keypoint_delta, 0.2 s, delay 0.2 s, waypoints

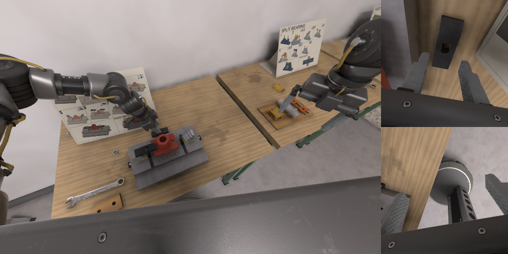R 337 327 255, 0 100 0, 84 0 -55, 110. L -169 583 391, 28 96 9, -32 0 95, 43. Base. Camera 640, 0 83 56, 100 0 0

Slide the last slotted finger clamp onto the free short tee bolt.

R500500499501499502501500502 L506538502 B500500500
